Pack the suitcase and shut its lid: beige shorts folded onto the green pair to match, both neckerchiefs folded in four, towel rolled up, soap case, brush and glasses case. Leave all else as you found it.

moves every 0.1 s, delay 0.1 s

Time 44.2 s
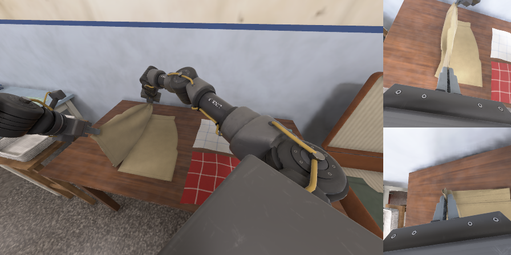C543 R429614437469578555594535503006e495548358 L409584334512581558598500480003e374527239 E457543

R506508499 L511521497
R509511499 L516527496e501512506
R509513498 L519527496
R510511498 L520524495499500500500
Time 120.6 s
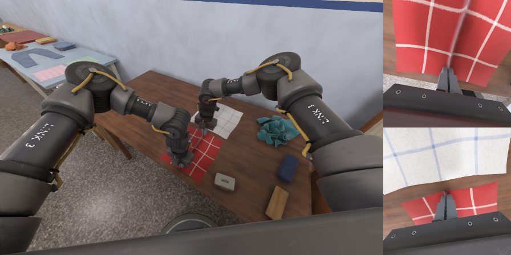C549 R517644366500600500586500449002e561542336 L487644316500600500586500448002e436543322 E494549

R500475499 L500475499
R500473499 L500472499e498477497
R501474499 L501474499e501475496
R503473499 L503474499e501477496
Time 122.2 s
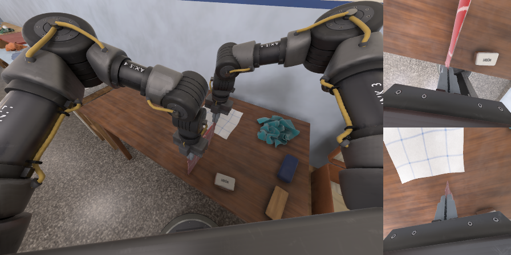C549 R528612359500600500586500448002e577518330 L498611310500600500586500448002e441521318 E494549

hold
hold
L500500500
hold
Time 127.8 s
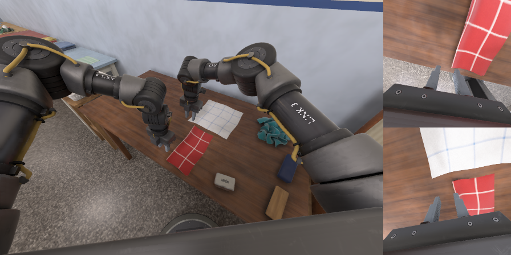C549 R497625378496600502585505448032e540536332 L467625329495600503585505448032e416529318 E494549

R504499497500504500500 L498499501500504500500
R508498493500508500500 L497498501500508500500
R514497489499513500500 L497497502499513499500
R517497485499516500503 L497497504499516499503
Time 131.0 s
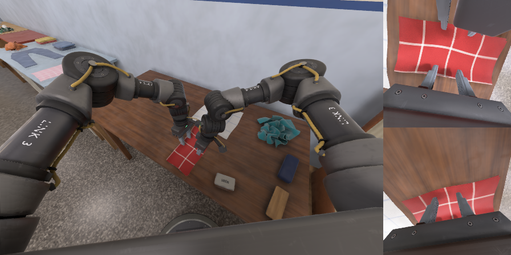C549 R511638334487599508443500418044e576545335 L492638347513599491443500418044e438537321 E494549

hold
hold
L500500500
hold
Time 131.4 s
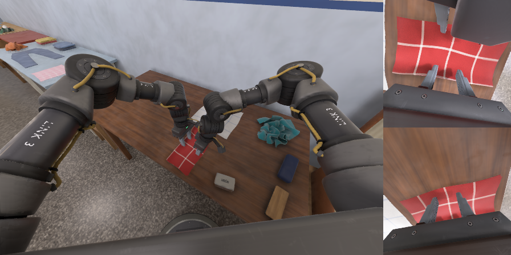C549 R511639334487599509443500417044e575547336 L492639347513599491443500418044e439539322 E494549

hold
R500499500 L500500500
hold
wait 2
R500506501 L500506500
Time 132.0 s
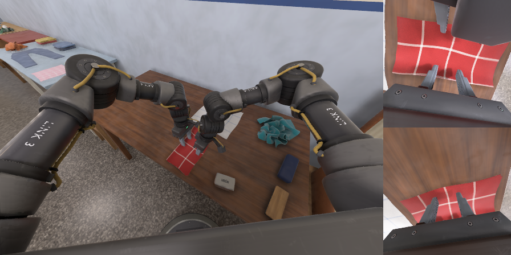C549 R511639334487599509443500418044e575546335 L492639347513599491443500418044e439539322 E494549

R500511501 L501511500
R500515501 L501515500
R500514500 L501514500e506506500
R500509500 L500509500e503505500
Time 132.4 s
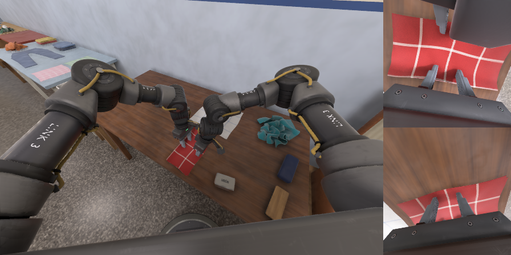C549 R511643335487599509444500417044e575549336 L492643347513599491443500418044e439542322 E494549

R500503500 Le501500500
L500502499
hold
hold
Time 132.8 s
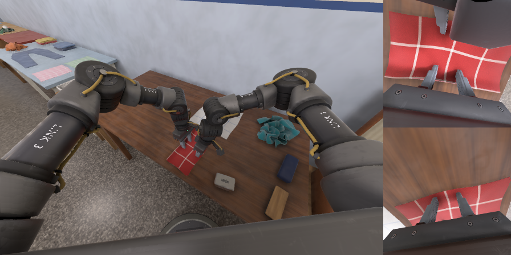C549 R510645335487599509443500418044e575551336 L492645348513599491443500418044e440542322 E494549

hold
R500501500500500500494 L500502500500500500494
hold
hold
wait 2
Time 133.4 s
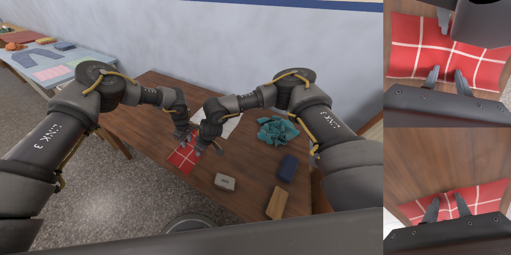C549 R510645335487599509443500418038e575551336 L492645348513599491443500418038e440542322 E494549

hold
R500501500500500500494 L500502499500500500494
hold
L500502500
hold
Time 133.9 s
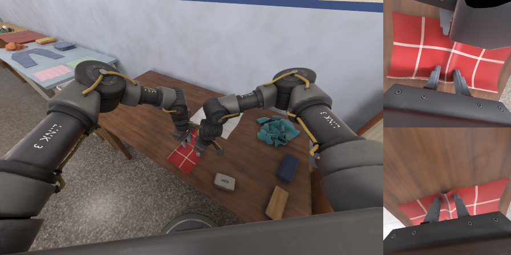C549 R510645335487599509443500418032e575551336 L492645348513599491443500418032e440542322 E494549

R500501500500500500495 L500502500500500500494
hold
hold
hold
R501501500500500500494 L500502500499500500494
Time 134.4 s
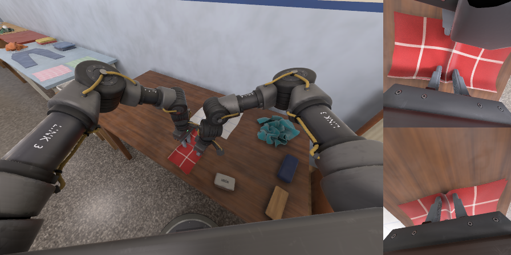C549 R510645335487599509443500417027e575551336 L492645348512599492443500418027e440542322 E494549

hold
hold
hold
R500501500499500499494 L500502500500500500495
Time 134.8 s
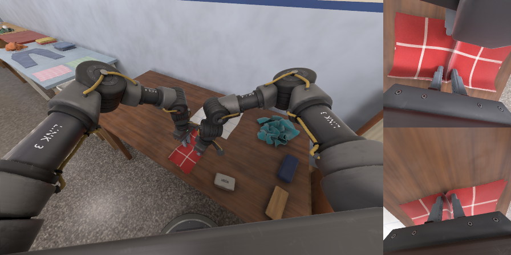C549 R511645335487599509444500417022e575551336 L492645348512599491443500418021e441542322 E494549

hold
R500501501500500500500
hold
R500501500500500500495 L500502499500500500494
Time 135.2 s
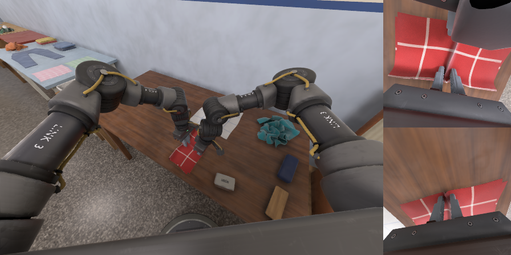C549 R511645335487599509443500417016e574551336 L493645348512599491443500418016e441542322 E494549

hold
hold
hold
R500501500500500500497 L499502500500500500497
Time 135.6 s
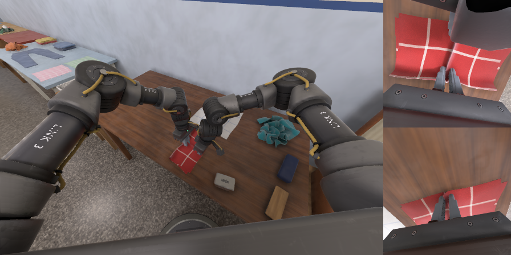C549 R511645335487599509443500418011e574551336 L493645348512599491443500418010e441542322 E494549

R500501500500500500497
hold
hold
R500501501500500500495 L500502500500500500495
hold
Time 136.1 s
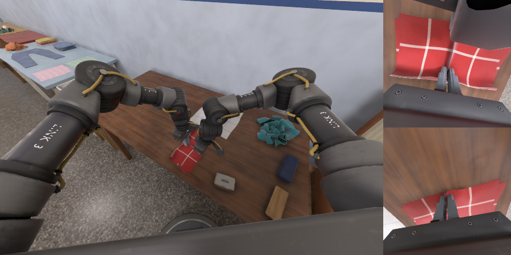C549 R510645335487599509443500418006e574551336 L492645348513599491443500418005e440542322 E494549

hold
R500501500
hold
hold
R500501500500500500510 L500502500499500500510
R500501500500500500507 L500502500499500500507
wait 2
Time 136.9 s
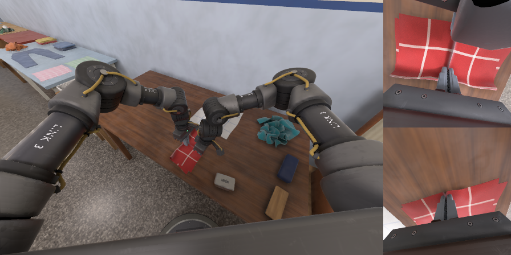C549 R511645335487599509443500418009e574551336 L493645348512599491443500418010e441542322 E494549

R500501501500500500507 L499502500500500500506
hold
hold
R500501500
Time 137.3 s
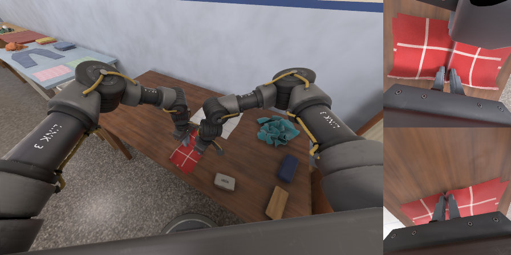C549 R511645335487599509443500418015e574551336 L492645348512599491443500418014e441542322 E494549

R500501500500500500507 L500502500500500500508
hold
hold
hold
R500501500500500500508 L500502500500500500508
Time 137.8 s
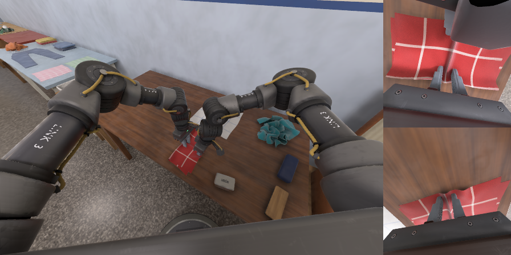C549 R511645335487599509443500417022e574551336 L492645348512599491443500418022e441542322 E494549

hold
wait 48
R500501500500500500507 L500502500500500500507
hold
hold
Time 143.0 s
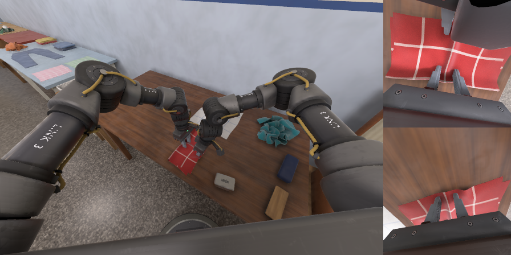C549 R511645335487599509444500417030e574551336 L492645347512599491443500418029e440542322 E494549

hold
R500501501499500500508 L500502500500500500508
hold
hold
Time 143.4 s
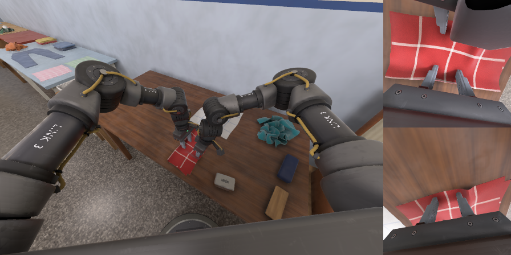C549 R511645335487599509444500417044e574551336 L492645348512599492443500417044e441542322 E494549

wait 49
R499502500
R499503500 L500503500
L500504500
R500504500 L500505500
R500504500500500500494 L500505500499500499495
hold
hold
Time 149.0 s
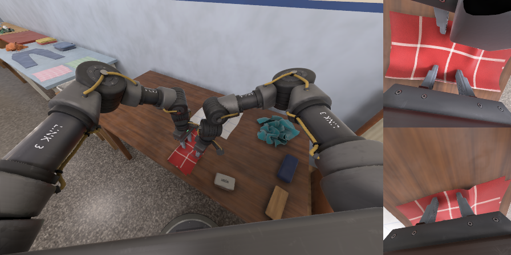C549 R511645335487599509443500418044e574552336 L492645348512599491444500417043e441543322 E494549

hold
R500505501500500500495 L500505500500500500495
hold
R500505501500500500495 L499506500500500500494
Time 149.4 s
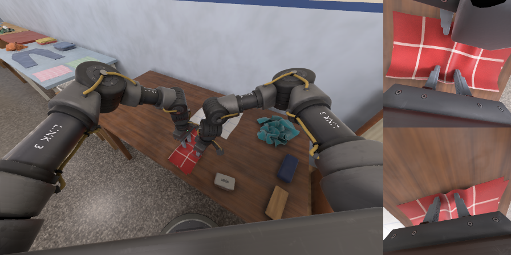C549 R510645335487599509443500418034e574552336 L492645348513599491444500417034e440543322 E494549

hold
R501505501500500500495 L500506501500500500495
hold
R501505501500500500495 L500506500499500500494
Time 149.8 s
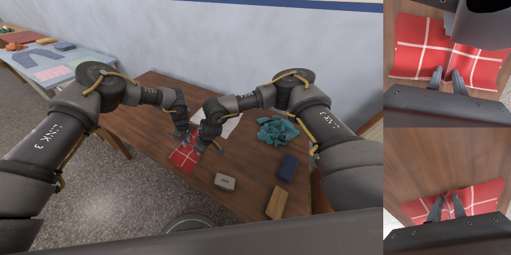C549 R510645335487599509443500418025e574552336 L492645348513599492444500417025e440543323 E494549

hold
L499506500
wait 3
R501505501500500499495 L499506500500500500495
hold
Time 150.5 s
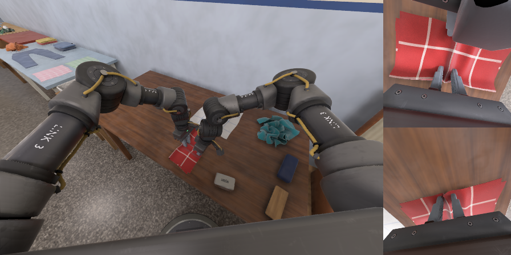C549 R510645335487599509443500418020e575552336 L493645348513599491444500417020e441543322 E494549

hold
R501505502500500500500
R501505502500500500496 L499506500499500500495
hold
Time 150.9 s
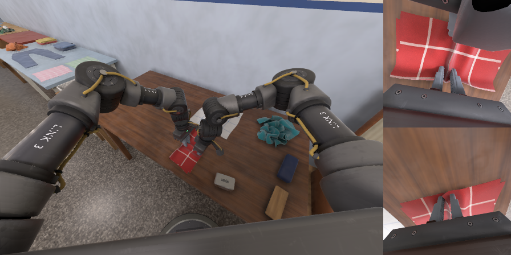C549 R510645335487599509443500418016e574552336 L493645348513599492444501417016e440543322 E494549

hold
hold
R501504501500500500497 L499506500500500500496
R501504501500500500505
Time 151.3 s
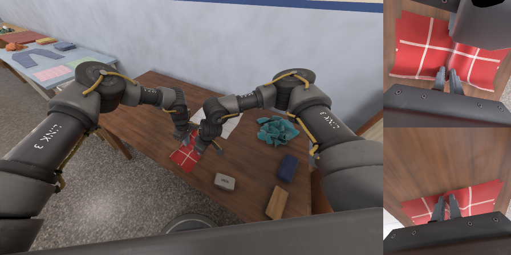C549 R510645335487599509443500418009e575552336 L493645348513599491444500417008e440543323 E494549

R501504501500500500509
L499505500
R501504501500500499497 L499505500499500501497
hold
L499505500500500500503
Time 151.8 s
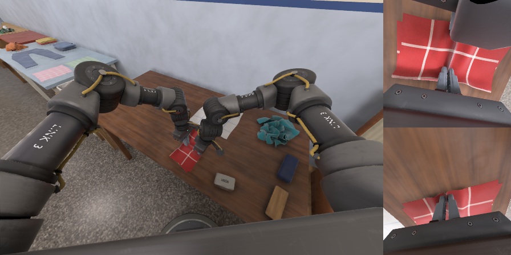C549 R510645335487599509443500418008e575552336 L493645348513599492444500417004e440543322 E494549

R501504501500500500505 L499505500500500500500
R501504501500500500495
hold
hold
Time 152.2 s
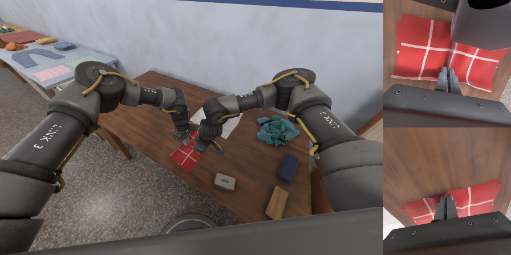C549 R510645335487599509443500418005e575552336 L493645348513599492444500417005e440543322 E494549

hold
hold
hold
hold
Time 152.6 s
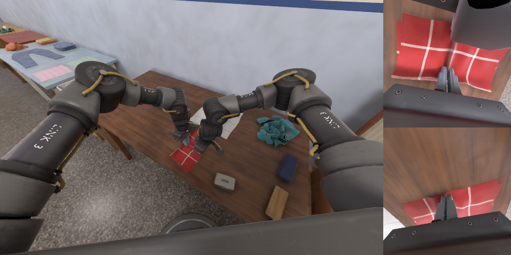C549 R510645335487599509443500418002e575552336 L493645348513599492444500417005e440543322 E494549

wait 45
R501502501 L499503500
R501499501500500500510 L499502500
R500497501500500500506 L499501501
R500495500500500500518 L499500500
R499493500
R499493500501500501525 L500501500500500500495
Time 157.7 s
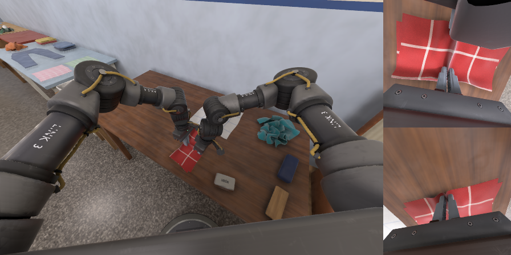C549 R510643335487599509443500418007e575551336 L492644347513599491444500417005e440542322 E494549

R499494500
R499495500501500501508
R498497501 L500501500
R496498502501500501507
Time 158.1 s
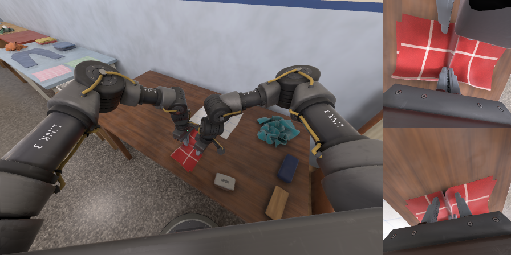C549 R510641335486598510443500418040e576549336 L492644348513599491444500417003e440542322 E494549

R495498503501500502500
R494498503501500502507
R493499504
R493501504
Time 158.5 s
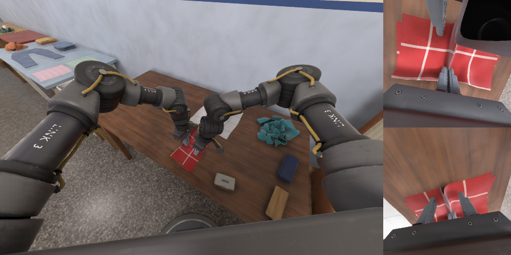C549 R508640336484598511443500418054e576549336 L492644347513599491444500417003e440542322 E494549

R495504503e495500501
R498507501500500501500e500502501
R500508500
R501509500
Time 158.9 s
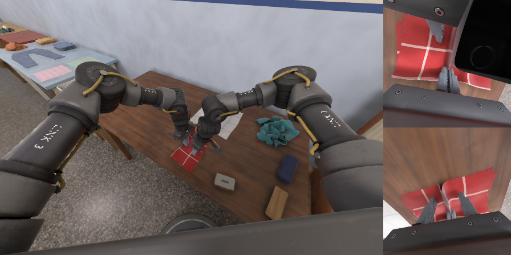C549 R506642337483598511443500418054e574550336 L492645348513599491443500417003e440543322 E494549

R500508501
R500509500
R500506500
hold
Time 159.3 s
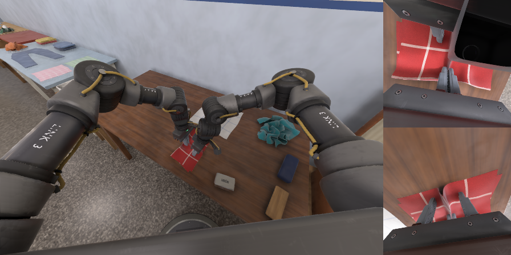C549 R506644337483598512443500418054e574552336 L492644347513599491444500417003e440542322 E494549

hold
R500504500500500500490
R500504500500500500490
R500504500500500500490
hold
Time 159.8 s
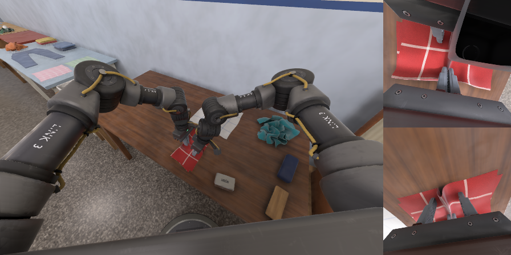C549 R506644337483598512443500418046e574552336 L492644348513599491444500417003e440542322 E494549

hold
hold
R500504500499500500493
hold
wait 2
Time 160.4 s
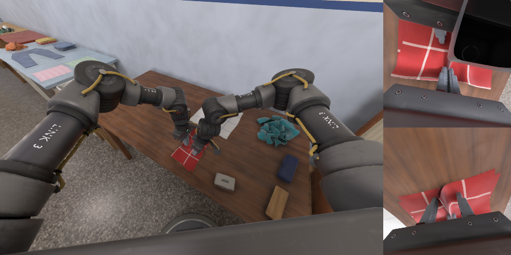C549 R506644337483598512443500418041e574552336 L492644348513599491443500417003e440542322 E494549

hold
R500504499500500500500
R500504499500500500492
hold
hold
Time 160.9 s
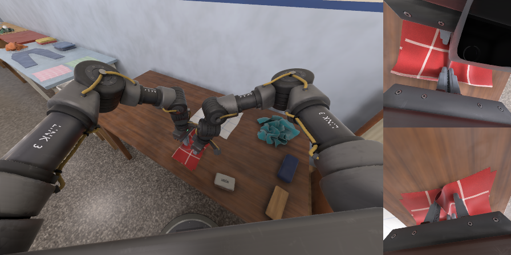C549 R506644337483598512444500417030e574552336 L492644348513599491443500417003e440542322 E494549

hold
R500504500500500500492
hold
hold
hold
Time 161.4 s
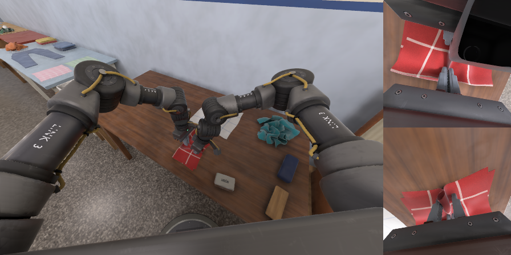C549 R506644337482598512444500417023e574552336 L492644348513599491443500417003e440542322 E494549

R501504500499500500492
hold
hold
R500504500
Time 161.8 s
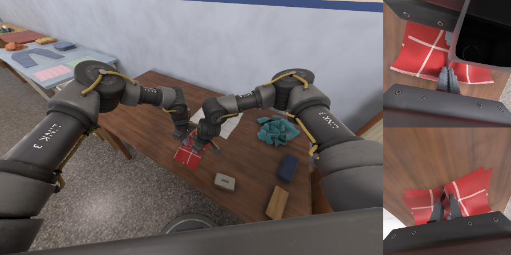C549 R506644337482598512444500417015e574552336 L492644348513599491443500418003e440542322 E494549

R500504500500500499493
hold
hold
hold
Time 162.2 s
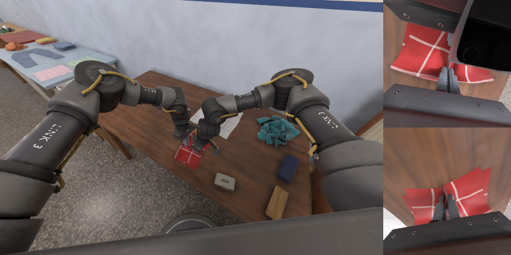C549 R506644337483598512444501417008e573552336 L492644348513599491444500417003e440542322 E494549

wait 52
R500500500 L500494500
R500494500 L500486500
R500485500 L500476501
R500476499500500500495 L500469500
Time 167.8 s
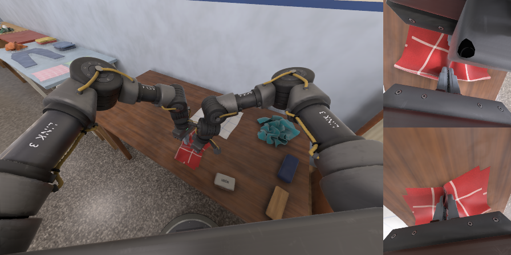C549 R506643337483598512444500417006e573551336 L492641347513599491443500417003e439540321 E494549

R500471499 L500465499
R500470499 L500465499
R500470500 L500465500
R500469500e501473497 L500466501
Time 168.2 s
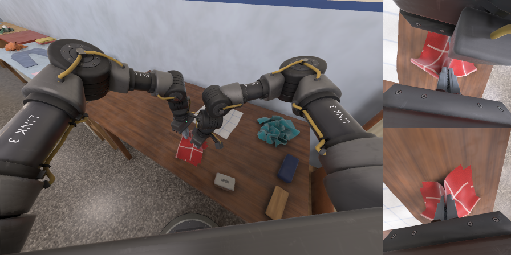C549 R506631337483598512444500417003e574543336 L492627347513599491444500417003e437531321 E494549

R500468500 L500465500e499473493
R500466500 L500465499
R500465499 L500464500
R500467499 L500467500
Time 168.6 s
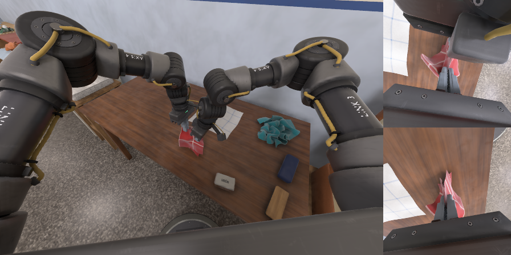C549 R506617337483598512444500417003e575532334 L492612347513599491444500417003e437521318 E494549

R499472500 L500473500
R500478500 L500480500
R500488500 L500489500
hold
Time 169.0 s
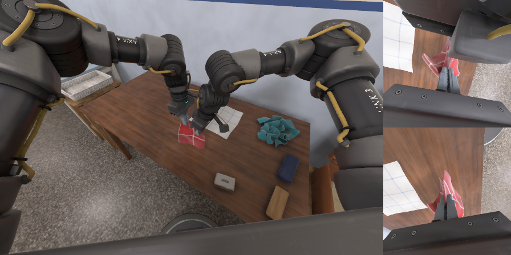C549 R506607337483598512443501418003e577524332 L492602347513599491443500418003e436514315 E494549

hold
hold
hold
hold
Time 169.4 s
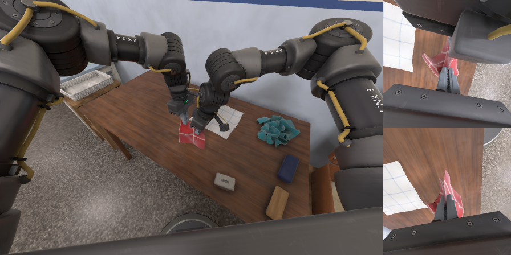C549 R506606337483598512443500417003e577524332 L492602347513599491443500417003e436513315 E494549

hold
hold
hold
hold
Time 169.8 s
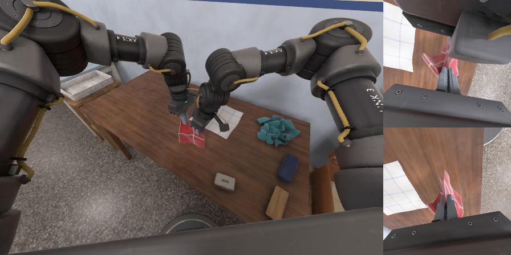C549 R506606337483598512443500417003e577524332 L492602347513599491443500417003e436513315 E494549

hold
B500500501
B500500508
B500500520
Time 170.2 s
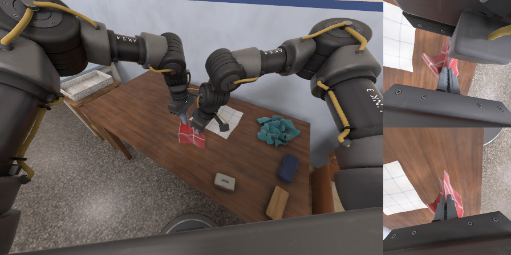C549 R506606337483598512444500417003e577524332 L492602347513599491443500418003e436513315 E494549

L498500500 B500500534
R497500500 B500500546
B500500556
L498499500 B500500565
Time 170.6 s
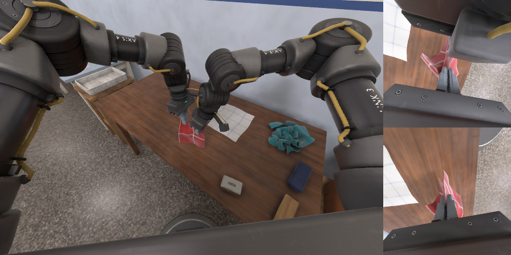C549 R506607337483598512443500417003e579524330 L492602347513599491444500417003e438513316 E494549

B500500572
B500500578
R499499499 B500500580
B500500580
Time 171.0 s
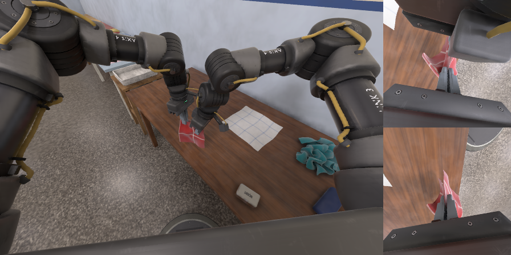C549 R506607337483598512443500418003e579524330 L492602347513599491443500418003e438513317 E494549

L500500499 B500500579
B500500574
R500500500 B500500567
B500500560
